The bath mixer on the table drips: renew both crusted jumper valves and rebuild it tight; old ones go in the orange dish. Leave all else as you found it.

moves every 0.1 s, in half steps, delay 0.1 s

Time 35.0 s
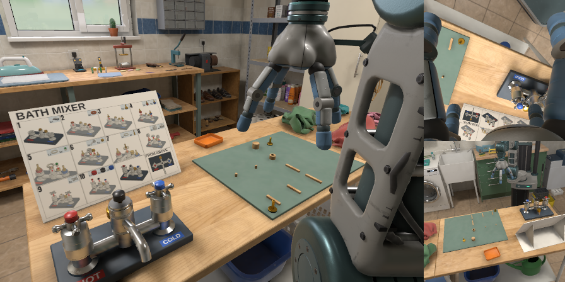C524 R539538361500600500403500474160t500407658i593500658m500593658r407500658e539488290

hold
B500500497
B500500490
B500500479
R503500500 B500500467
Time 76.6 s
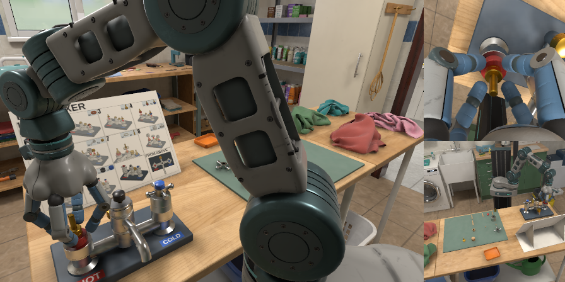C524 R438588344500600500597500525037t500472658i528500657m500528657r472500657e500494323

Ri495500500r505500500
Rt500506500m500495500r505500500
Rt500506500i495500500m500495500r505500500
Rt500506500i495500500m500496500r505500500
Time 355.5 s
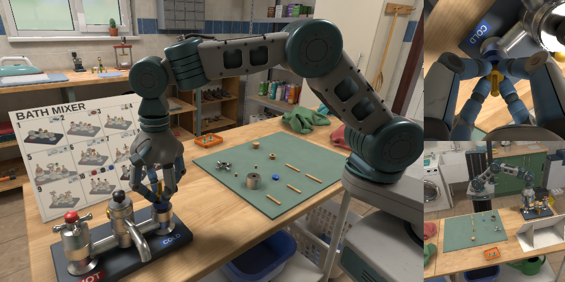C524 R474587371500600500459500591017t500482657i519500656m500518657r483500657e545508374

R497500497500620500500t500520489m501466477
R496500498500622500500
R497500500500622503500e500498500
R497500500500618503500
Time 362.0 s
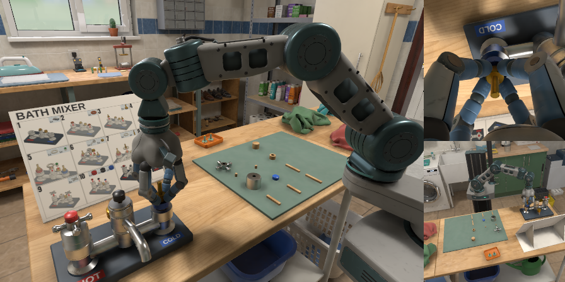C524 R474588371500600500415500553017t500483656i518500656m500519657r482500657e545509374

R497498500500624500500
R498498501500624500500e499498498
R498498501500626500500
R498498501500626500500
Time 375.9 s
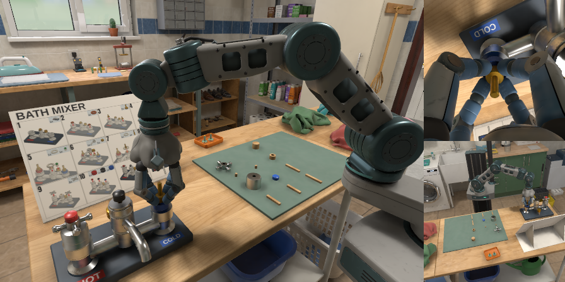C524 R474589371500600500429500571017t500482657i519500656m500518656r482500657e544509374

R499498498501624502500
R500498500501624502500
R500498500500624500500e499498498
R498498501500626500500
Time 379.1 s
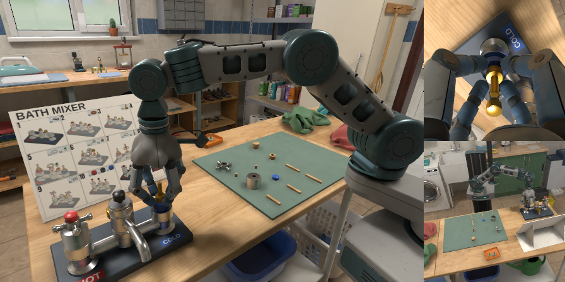C524 R474589371501600500438500421031t500475658i525500657m500525657r475500658e545513376

R500498500500376500500
R500500500500374500500
R500500500500374500500
R501500502500374500500e501510502
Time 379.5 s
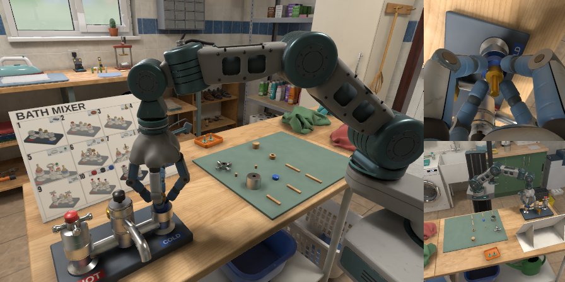C524 R474589371501600500523500403031t500475658i525500657m500525657r475500658e544514376

R500500500500378500500
R500500500498394501500
R500498500498416501500
R500498500501452502500
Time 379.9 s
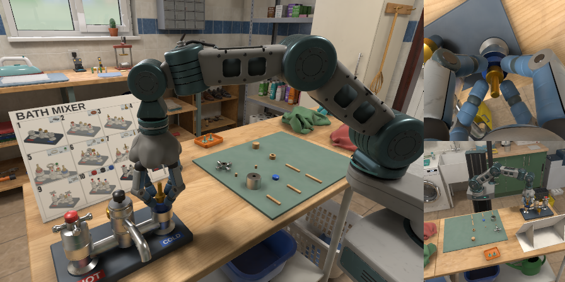C524 R474589371500600500589500455031t500475658i525500657m500525657r475500658e545515376

R500500500501482502500
hold
hold
hold
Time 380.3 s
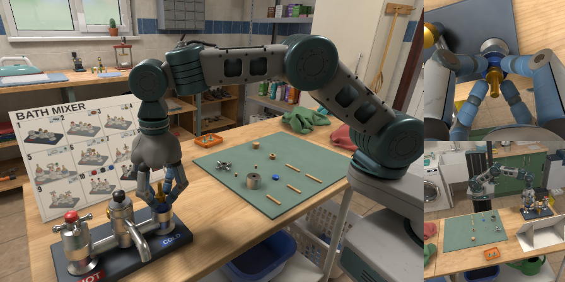C524 R474589371500600500593500462031t500475658i525500657m500525657r475500658e545515376

R502500499500502500500t500505500i495500500m500495500r505500500
R502500499500504500500
R500498500500508500500t500506500i495500500r505500500
R500498500500512500500t500506500i495500500m500495500r506500500
R500500500500522500500t500501500i499500500m500499500r506500500
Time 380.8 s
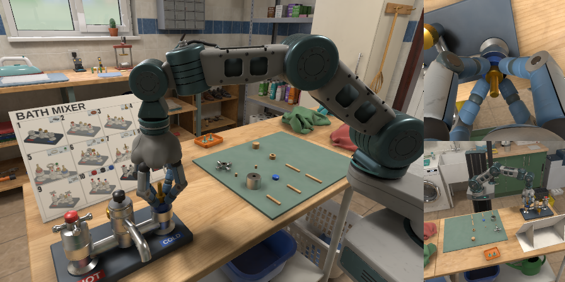C524 R474589371500600500591500459022t500479658i521500658m500521658r479500658e545515376

R500500500500536500500t500508496i487500494m500487494r513500494
R500502500500570500500t500517490i474500485m500474485r525500485
R501500502500602500500t500524485i465500476m500466477r533500476
R501500502500620500500t500522486e498502501
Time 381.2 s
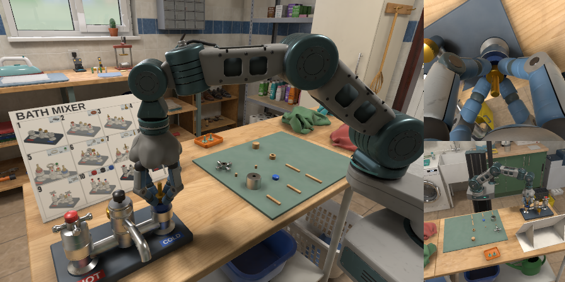C524 R473589371500600500569500428018t500482657i519500657m500519657r483500657e545514376

R501500502499624498500
R502498499500624500500
R502498499500622500500
R502498499500622500500
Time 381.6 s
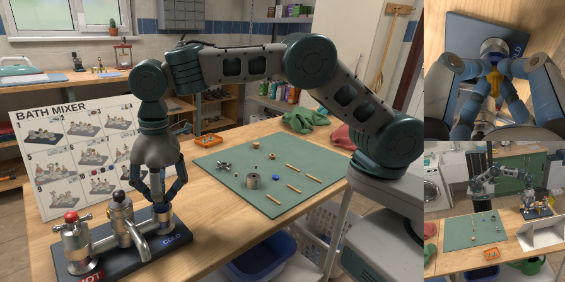C524 R473589371500600500500500400017t500482657i519500657m500518657r483500657e545514376

R502498499500624500500
R502498499500624500500
R502498499500622500500
R500498500500622500500
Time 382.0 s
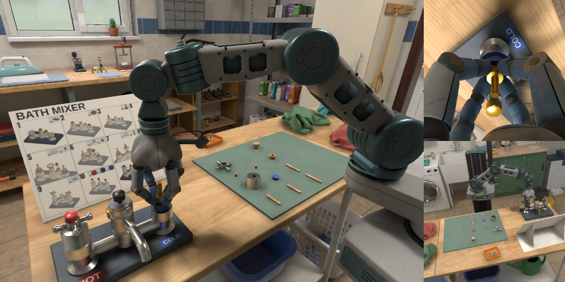C524 R474589371500600500416500446017t500482657i519500657m500518657r483500657e545511375

R500498500500622500500e499500498
R499498498500624500500
R499498498500624500500
R499498498500624500500
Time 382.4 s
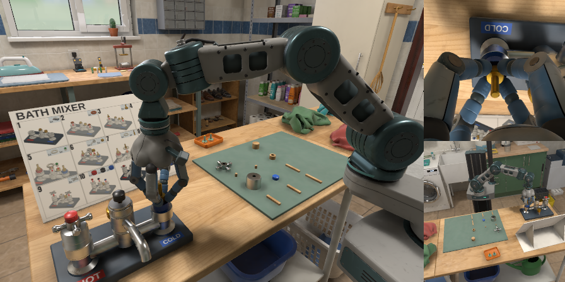C524 R474589371500600500405500530017t500482657i519500657m500518657r483500657e545511375

R499498498498622501500
R499498498498622501500
R499498498500620500500
R497498500500610500500
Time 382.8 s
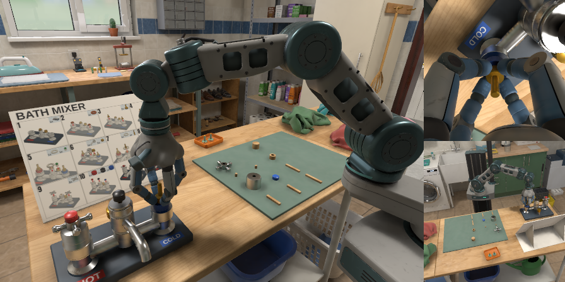C524 R474589371500600500452500588017t500482657i519500657m500518657r483500657e545509374

R498498501500594500500
R498498501500580500500e501500502
R498498501500568500500t500521488m501467478
R498498501501560502500m501467478
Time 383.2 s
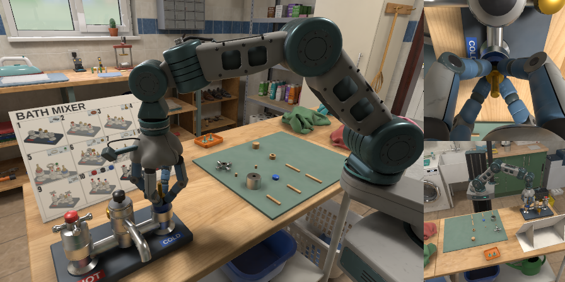C524 R474589371500600500519500598017t500482657i519500657m500519657r483500657e544508373

R498498501501552502500m501467478
R498498501500544500500m502467478
R498498501500538500500m502467478
R498498501500524500500m502467478
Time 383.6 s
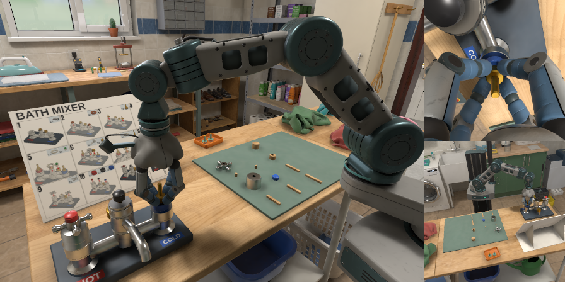C524 R474589370500600500556500583017t500483656i519500657m500519657r483500657e544508373

Rm502466477
R500498503498504501500m502466477
Rm502466477
Rm502466477
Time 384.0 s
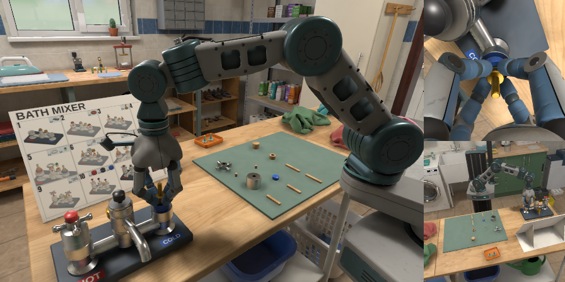C524 R474589371500600500561500579017t500483656i519500657m500519657r483500657e544508373

Ri466501477m502466477r532501478
R500498503500508500500t500520489i466501477m502466477r532501478
R500498503500516500500i466501477m502466477r532501478
R501498502500522500500i466501477m502466477r532501478
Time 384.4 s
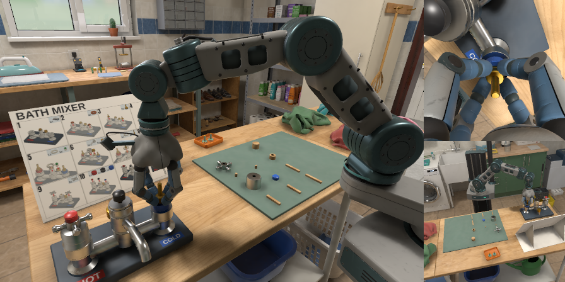C524 R474589371500600500563500577017t500483656i519500657m500519657r482500657e544508373

R501498502501524502500i467501477m502466477r532501478
R501498502500520500500i466501477m502466477r532501478
R500500503500512500500i466501477m502466477r532501478
Ri466501477m502466477r532501478
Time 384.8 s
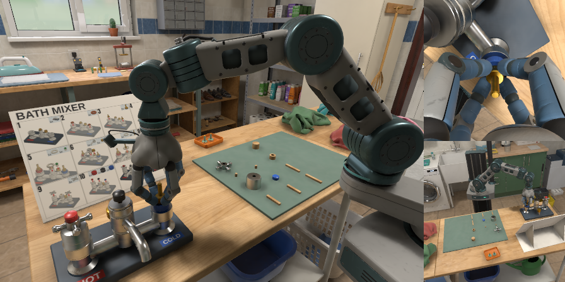C524 R474589371500600500572500569017t500482657i519500657m500519657r482500657e544507373

Ri466501477m502466477r532501478
Ri466501477m502466477r532501478
Rt500515492i474501484m502474484r525501485
Rt500505498i490500496m501491496r509500496
R500500500500502500500t500499500i501500500m500501500r499500500
R500498500500500500500t500497500i503500500m500503500r497500500
R500496500500498500500t500495500i505500500m500505500r495500500
R500480500t500482499i518500499m500517499r482500499
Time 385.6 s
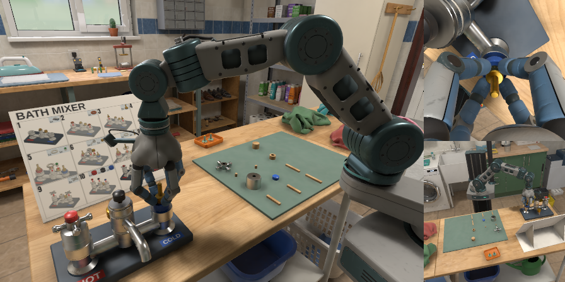C524 R474589371500600500572500569022t500480657i521500657m500521657r479500658e544507373

R500462500500502500500t500478500i521500500m500521500r477500499
R500440500t500483500i517500500m500517500r482500500
R504430502500502500500r491500500
R518438511502498499500m500503500
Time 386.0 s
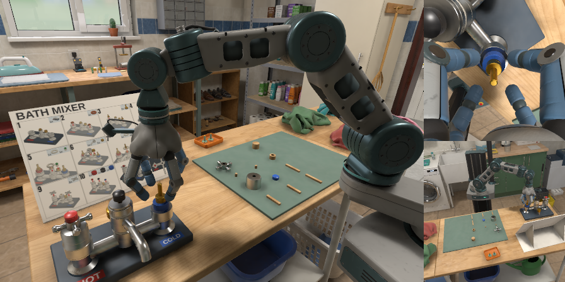C524 R473582371499600500573500569060t500460657i539500657m500539657r461500657e545506373

R533458527502492499500
R557486548500484500500
R580508568500476500500
R596522581499470498500
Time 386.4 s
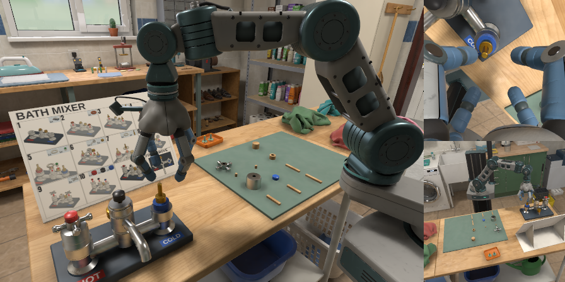C524 R482573378499600501567500574064t500458657i542500657m500541657r458500657e557499378

R602528584499468498500
R603530586500468500500e588482551
R606528586500468500500
R606528586499468498500
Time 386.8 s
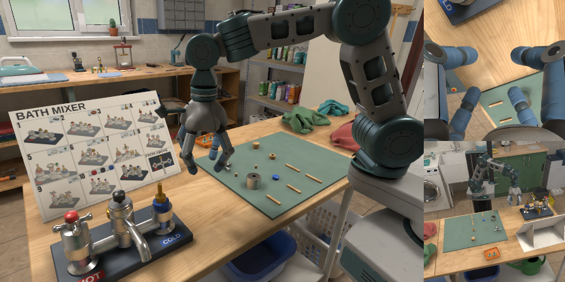C524 R503579395499600501549500587064t500458657i542500657m500541657r458500657e575494388

R602528584499468498500
R600528583502470499500
R598528580502472499500
R583528569499476498500
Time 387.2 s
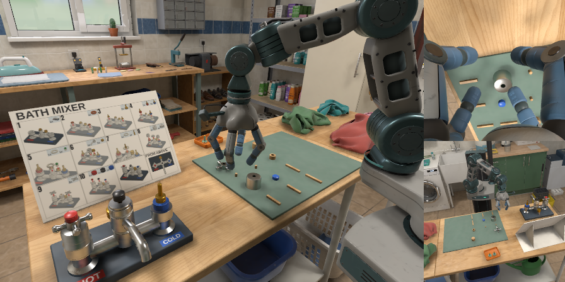C524 R524585413499600500528500596064t500458657i542500657m500541657r458500657e590492394

R565532554499480498500
R541536536500486500500
R522538516
R507524505
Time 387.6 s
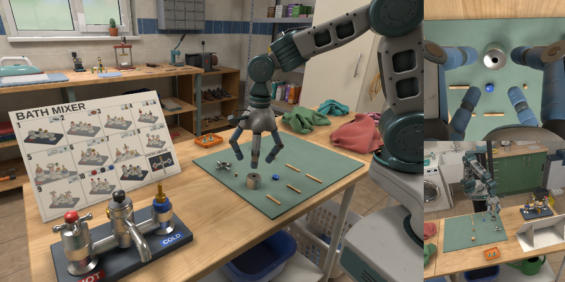C524 R536591422499600500515500599064t500458657i542500657m500542657r458500657e595492397

R501510502502500499500
hold
hold
R499520498
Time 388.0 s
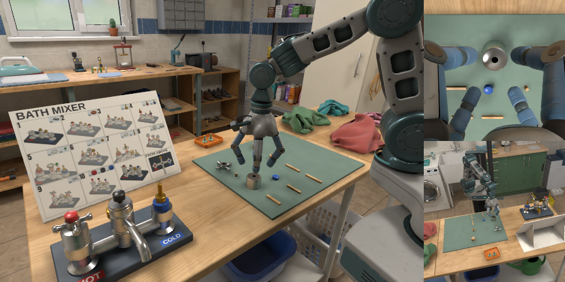C524 R537594423500600500515500599064t500458657i542500657m500542657r458500657e594492397

R499540498
R500558500
R500560500
R500552500
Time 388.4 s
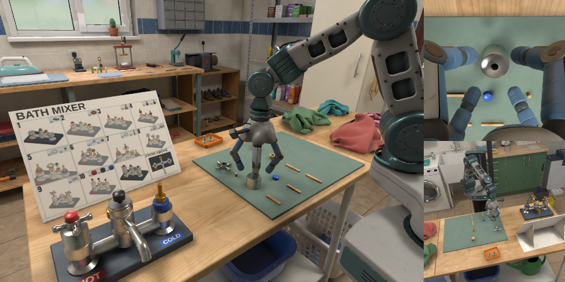C524 R537603423500600500515500599064t500458657i542500657m500542657r458500657e588495400

R500536500
R501518502
hold
R500500500
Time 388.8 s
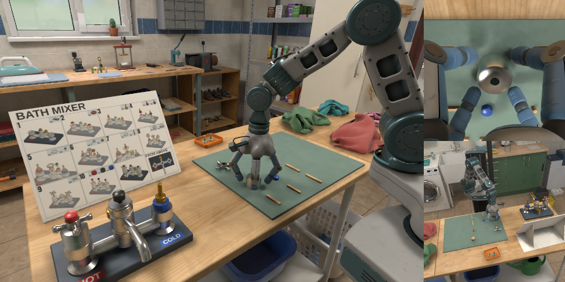C524 R537610423500600500515500599064t500458657i542500657m500542657r458500657e586497401

hold
hold
Rt500504500i495500500m500495500r505500500
hold
hold
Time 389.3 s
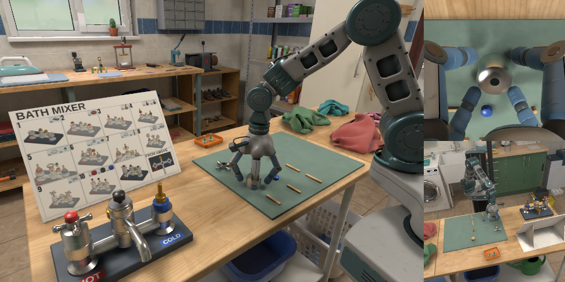C524 R536609423500600500515500599059t500461657i539500657m500539657r461500657e586497401

Rt500504500i495500500m500495500r504500500
Rt500504500i495500500m500495500r504500500
Rr504500500
Rt500504500i495500500m500495500r504500500
Rt500504500i495500500m500495500r504500500
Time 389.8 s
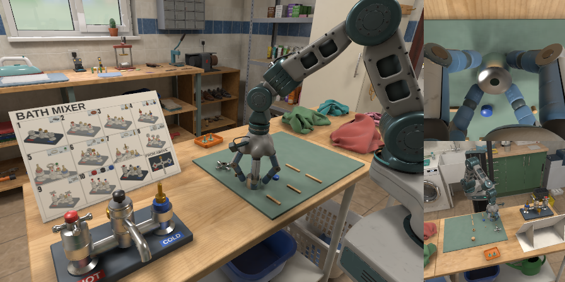C524 R536609423500600500515500599049t500466657i533500657m500533657r466500657e586497401

Ri501500500m500501500r504500500
Rt500499500i499500499m500498499r501500499
Rt500504499i491500497m500491497r508500498
Rt500508497i483500494m500483494r514500495
Rt500512495i480500492m500480492r519500492
hold
Rt500510496
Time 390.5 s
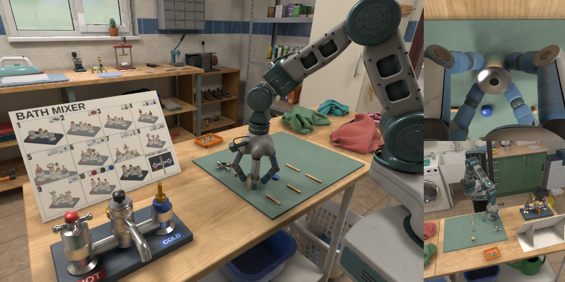C524 R536610423500600500515500599043t500469657i531500657m500531657r469500657e586497401

Rr517500493
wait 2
R500482500
R500460500
R499430498
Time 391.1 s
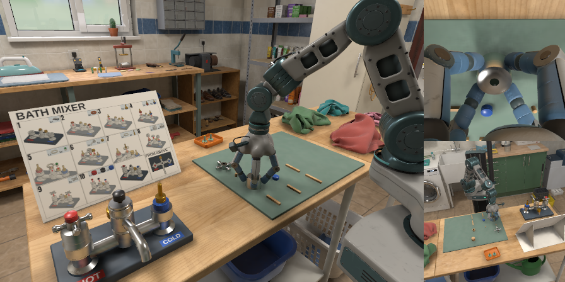C524 R536607423500600500515500599043t500469656i531500657m500531657r469500657e588495400

R492410494
R475402480
R453406461
R428428441
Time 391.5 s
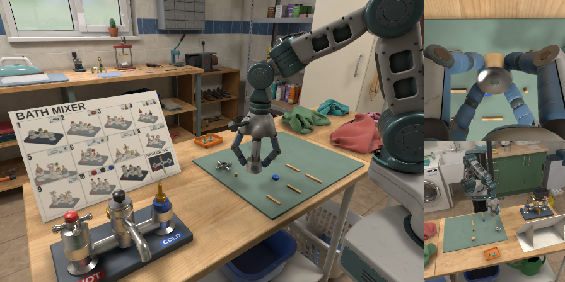C524 R533589420499600500515500599043t500469656i531500657m500531657r469500657e593491395

R409452425
R400468417e432514479
R398472416
R403472418
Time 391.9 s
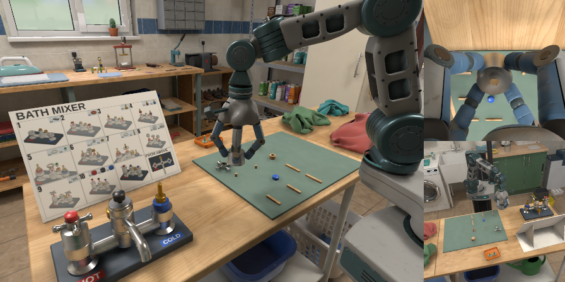C524 R515579405500600500515500599043t500469656i531500657m500531657r469500657e580493390

R401472416
R398472416
R401472416
R405474421
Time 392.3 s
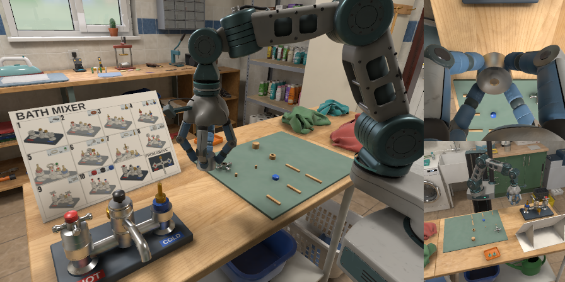C524 R497574390500600500515500599043t500469656i531500657m500531657r469500657e567496384

R412480425
R425492438
R441506450
R464528470
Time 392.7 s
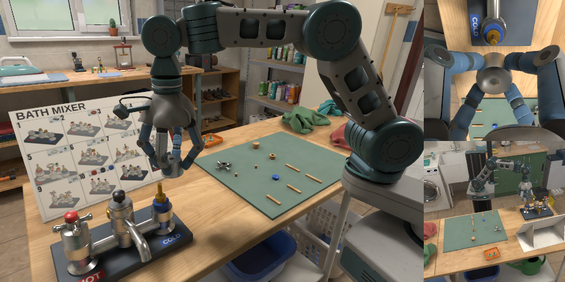C524 R477570374500600500515500599043t500469656i531500657m500531657r469500657e548504373

R484546487
R496550498
R500542500
R500524500
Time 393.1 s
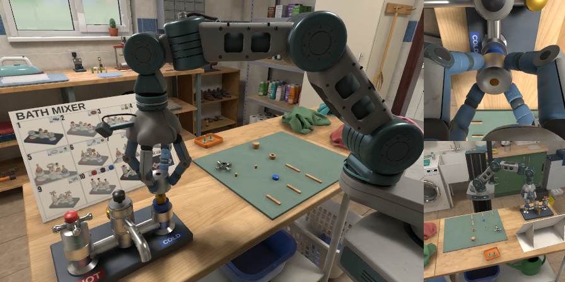C524 R474578371500600500515500599043t500469656i531500657m500531657r469500657e545506372

hold
hold
hold
R502500499
